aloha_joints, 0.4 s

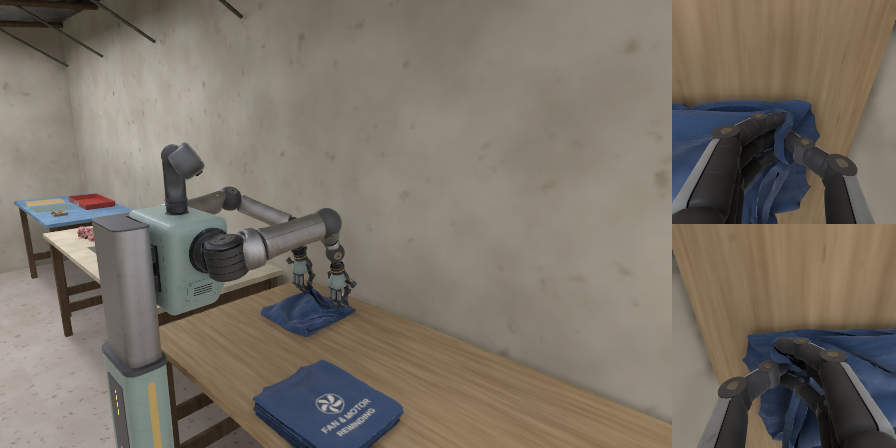R joints 100 9 -125 68 -56 11 -28, 681 -96 65, 21 0 -98, -98 -1 -21, 0, tips 0 -2 142, 23 0 143, 0 15 148, -23 -1 143. L joints 101 14 -126 71 -54 10 -30, 683 131 66, 22 -1 -98, 98 -1 22, 4, tips 0 8 142, 23 -8 144, 0 -14 146, -23 -9 144. Torso joints 722. Base. Camera -492 -1195 804, 69 68 -24, 70 -71 1
[1.759, 0.252, -2.202, 1.245, -0.940, 0.167, -0.519, 0.03, 0.000, 0.008, 0.142, 0.023, -0.008, 0.144, 0.000, -0.014, 0.146, -0.023, -0.009, 0.144, 1.743, 0.164, -2.188, 1.186, -0.970, 0.186, -0.493, 0.00, 0.000, -0.002, 0.142, 0.023, 0.000, 0.143, 0.000, 0.015, 0.148, -0.023, -0.001, 0.143, 0.722, 0.000, 0.000, 0.000]

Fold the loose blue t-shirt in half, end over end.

[1.781, 0.322, -2.188, 1.389, -0.948, 0.101, -0.476, 0.00, 0.000, -0.003, 0.136, 0.023, -0.004, 0.143, 0.000, -0.005, 0.143, -0.023, -0.005, 0.143, 1.758, 0.198, -2.161, 1.313, -0.986, 0.123, -0.427, 0.00, 0.000, 0.009, 0.136, 0.023, -0.001, 0.143, 0.000, 0.000, 0.142, -0.023, -0.001, 0.143, 0.722, 0.024, -0.007, 0.000]
